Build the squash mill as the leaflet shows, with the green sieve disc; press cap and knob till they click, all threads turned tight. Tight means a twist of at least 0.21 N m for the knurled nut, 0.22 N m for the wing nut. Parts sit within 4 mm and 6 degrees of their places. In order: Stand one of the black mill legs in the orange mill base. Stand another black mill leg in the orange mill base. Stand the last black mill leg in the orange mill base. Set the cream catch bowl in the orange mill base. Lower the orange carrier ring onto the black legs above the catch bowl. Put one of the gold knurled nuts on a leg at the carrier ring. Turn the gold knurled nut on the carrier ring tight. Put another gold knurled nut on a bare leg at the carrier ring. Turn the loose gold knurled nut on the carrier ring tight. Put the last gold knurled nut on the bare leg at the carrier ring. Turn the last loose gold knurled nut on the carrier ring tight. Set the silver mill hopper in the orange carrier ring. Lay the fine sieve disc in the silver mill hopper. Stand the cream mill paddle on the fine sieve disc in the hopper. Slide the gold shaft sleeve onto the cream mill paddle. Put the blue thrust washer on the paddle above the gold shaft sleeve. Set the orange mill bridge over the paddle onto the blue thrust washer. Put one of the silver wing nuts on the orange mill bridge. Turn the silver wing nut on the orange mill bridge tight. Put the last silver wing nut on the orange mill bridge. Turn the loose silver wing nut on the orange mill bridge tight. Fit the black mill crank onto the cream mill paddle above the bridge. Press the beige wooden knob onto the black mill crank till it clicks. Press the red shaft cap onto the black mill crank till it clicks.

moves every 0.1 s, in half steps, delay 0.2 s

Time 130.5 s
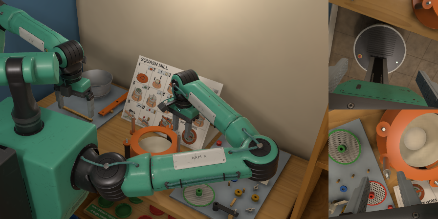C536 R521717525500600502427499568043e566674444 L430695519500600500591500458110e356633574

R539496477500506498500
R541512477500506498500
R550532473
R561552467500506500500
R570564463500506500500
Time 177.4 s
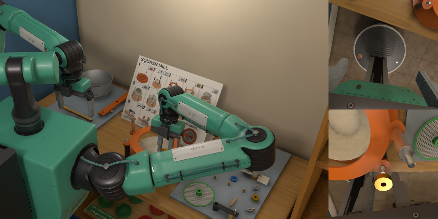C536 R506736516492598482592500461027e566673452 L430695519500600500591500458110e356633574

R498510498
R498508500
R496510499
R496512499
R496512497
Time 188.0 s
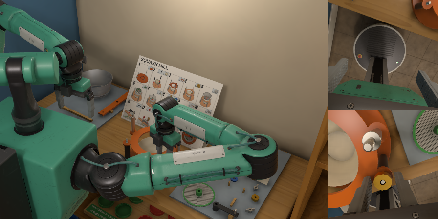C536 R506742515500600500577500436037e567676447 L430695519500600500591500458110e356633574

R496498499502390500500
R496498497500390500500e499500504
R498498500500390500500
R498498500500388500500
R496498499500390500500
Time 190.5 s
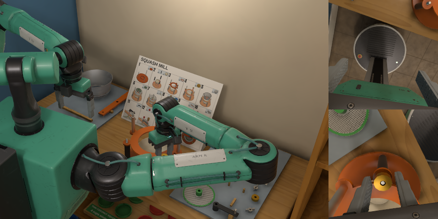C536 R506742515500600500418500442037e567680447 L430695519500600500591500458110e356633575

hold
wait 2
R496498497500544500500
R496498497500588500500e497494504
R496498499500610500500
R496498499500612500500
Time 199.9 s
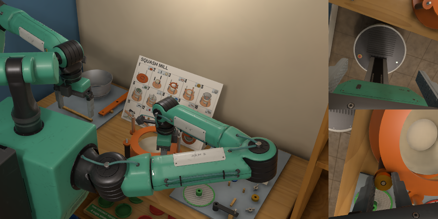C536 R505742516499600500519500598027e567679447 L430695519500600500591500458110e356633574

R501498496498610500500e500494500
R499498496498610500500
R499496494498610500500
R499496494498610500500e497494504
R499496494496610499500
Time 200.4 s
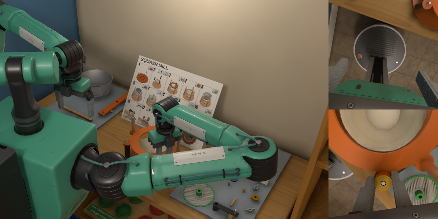C536 R506742516500600501592500538027e567677446 L430695519500600500591500458110e356633574

R497496493498610500500
R497496493498610500500e499494504
R497496493498608500500
R497496495498610500500
R497496495498610502500e497494504
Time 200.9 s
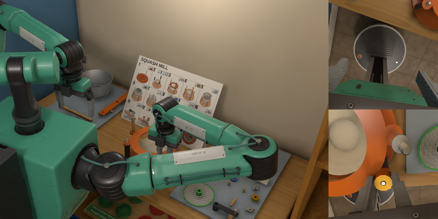C536 R506742516501600501583500444027e567676446 L430695519500600500591500458110e356633574

R497496495498610502500
R495496495498610500500
R495496495498610500500e499492504
R495496495498610500500
R494496497498604500510
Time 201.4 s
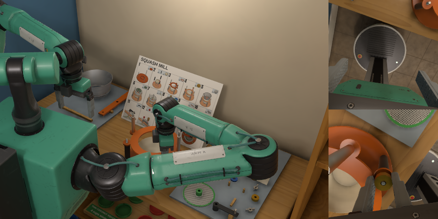C536 R506742515500600500490501400026e567675446 L430695519500600500591500458110e356633574

R496496497498566500500
hold
R496498499500504500500
R496498499500494500500
R498498500500460500500e500496502
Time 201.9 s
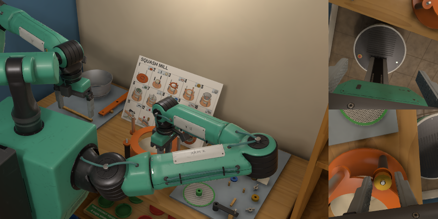C536 R506742515501600500444500417036e566675447 L430695519500600500591500458110e356633574

R498498498500426500500
R496498497500406500500
R496498499500404500500e502506502
R498498500500404500500
R498498500500402500500e500500502
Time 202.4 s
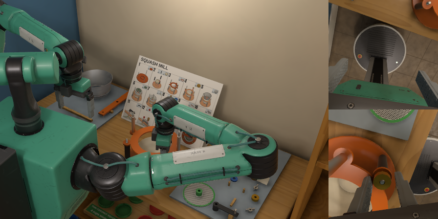C536 R506742515500600500493500400036e567675447 L430695519500600500591500458110e356633575

R498498498500402500500
R498498500500402500500
R496498499500402500500e502500502
R496498499502402500500
R496498499502404500500
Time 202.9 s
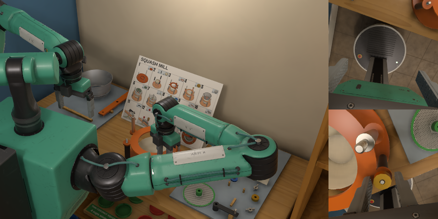C536 R506742515500600500572499431036e567676447 L430695519500600500591500458110e356633574

R498498498500410500500
R498498498500442500500
R498498500
hold
R498498500500500500463
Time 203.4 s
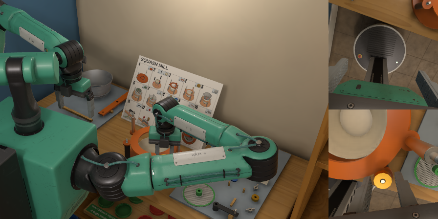C536 R506742515500600500600500493036e567677446 L430695519500600500591500458110e356633574

hold
hold
hold
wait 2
R498498500500534500500e497490504
R498498500500566500500
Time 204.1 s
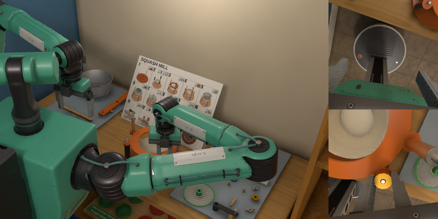C536 R506742515500600500600500493025e567677446 L430695519500600500591500458110e356633574

R498498500500582498500
R498498498500582498500
R498498498500584500500e498492502
R498498498498580500500
R498498498498562500500
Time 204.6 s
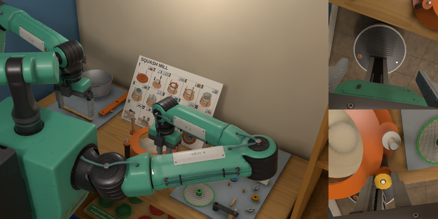C536 R506742515500600500579500439025e567676446 L430695519500600500591500458110e356633574

R498498498500542500500
R498498498500532500500
R498498498498528500500
R498498498498528500500
R498498498500528500500
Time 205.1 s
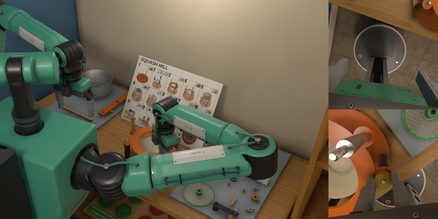C536 R506742515500600500543500410025e567675446 L430695519500600500591500458110e356633574

R498498498500528498500
R498498498498530498500
R498498498498530500500
R498498498500528500500
R498498498500528500500e498490502
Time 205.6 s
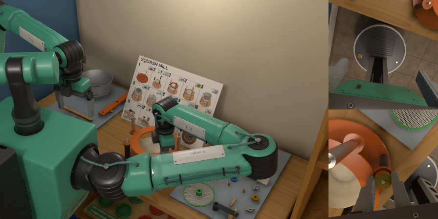C536 R506742515500600500519500402025e567676447 L430695519500600500591500458110e356633574

R498498498498528500500
R499498496498530500500
R499498496500530500500
R499498496500530500500
R499498496498528500500
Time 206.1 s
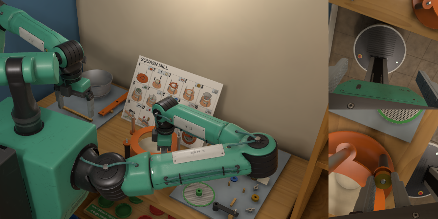C536 R506742516500600500490500400025e566675446 L430695519500600500591500458110e356633574

R499498496498528500500
R499498496498528500500
R498498498500494500500
hold
hold
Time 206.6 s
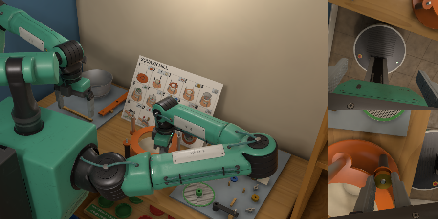C536 R506742516500600500471500404025e566675446 L430695519500600500591500458110e356633574

hold
hold
R498498498500504500500
R498498498500510500500
R498498498500510500500
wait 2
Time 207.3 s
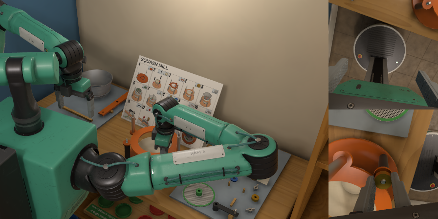C536 R506742516500600501475501403025e567675446 L430695519500600500591500458110e356633574

R498498498500502500519
hold
hold
hold
R496494499
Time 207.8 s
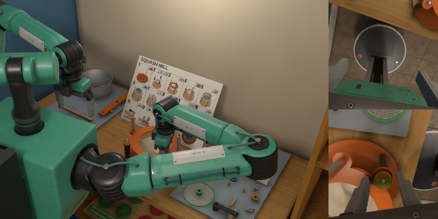C536 R506742515500600501473501404044e567675446 L430695519500600500591500458110e356633574

R498478498
R503460493
R516458483500492498500
R525468474500484500500
R530484471500480500500
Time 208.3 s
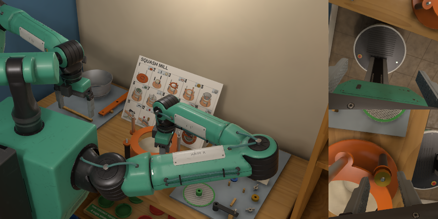C536 R506738515500600501472501404044e566674445 L430695519500600500591500458110e356633574

R532494474500478500500
R536502472500474498500
R545508470498472498500
R558514464498468498500
R568518464500468500500
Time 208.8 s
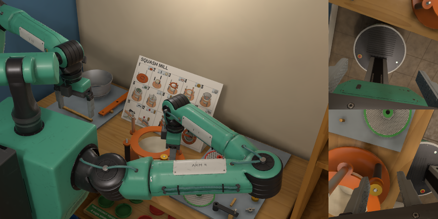C536 R516735507500600501493501400044e566681428 L430695519500600500591500458110e356633574

R574522463500466500500
R576522466500462498500
R577522470500462498500
R581520473500462498500
R584522478500462498500
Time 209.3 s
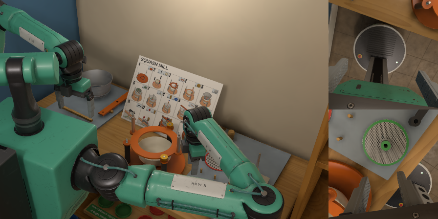C536 R534740498500600500524500403044e562691409 L430695519500600500591500458110e356633575

R585522480500462498500
R589522483500462500500
R592522487500462500500
R593522492500462498500
R593522494500462498500
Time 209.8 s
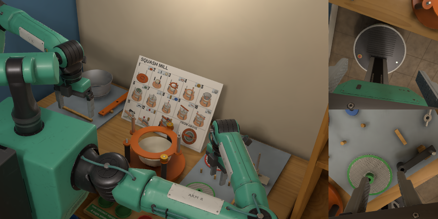C536 R557747493499600500555501416044e559695400 L430695519500600500591500458110e356633575

R594520498500462498500
R593522502500464498500
R583528504500468498500
R562534504500474498500
R536534505
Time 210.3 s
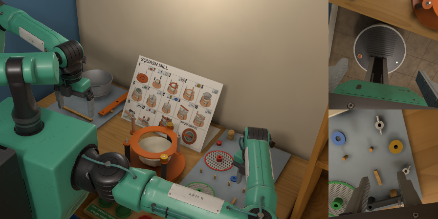C536 R580752492499600500577501436044e560694401 L430695519500600500591500458110e355633575

R512530502
R498516500
hold
hold
hold
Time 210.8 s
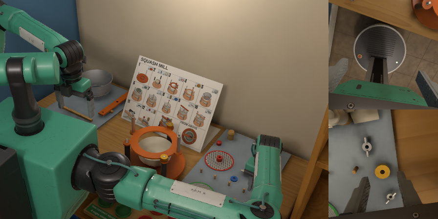C536 R589761493500600500584500445044e561694405 L430695519500600500591500458110e355633575

hold
R498498500
R498498502500498500500
hold
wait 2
R498514500
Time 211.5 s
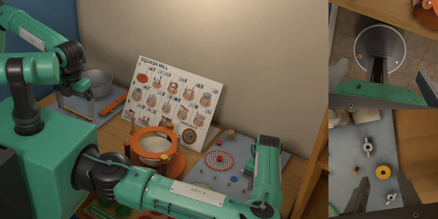C536 R589761493500600500584500446044e561694405 L430695519500600500591500458110e355633575

R500530500500502500500
R500534500
R498526500
R496518499
R496514499
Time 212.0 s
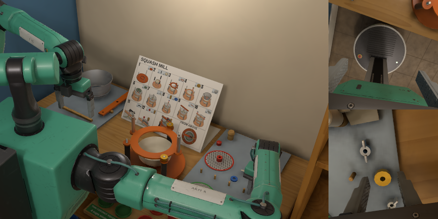C536 R589767493500600500584500445044e562694406 L430695519500600500591500458110e355633575

hold
R498500500
hold
R496498499500500498460
R496498499500500498460
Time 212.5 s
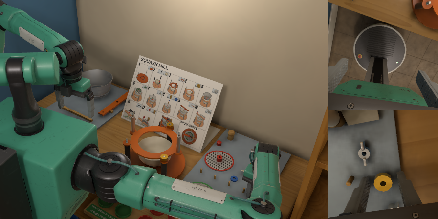C536 R589770493500600500584500445044e562694407 L430695519500600500591500458110e355633575

R498496498500500500468
R498496498
hold
hold
hold
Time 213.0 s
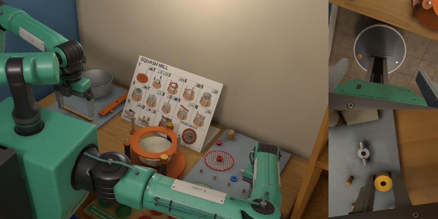C536 R589770493500600500584500445026e562694407 L430695519500600500591500458110e355633575

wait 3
R492476500 L492492486
R483454505500496500500 L485484473
R461436513500484500500 L477476459
R437430520500474500500 L473472450
R419428529500466500500 L473474450e503472476
R412432532500464500500 L478482457e502474478
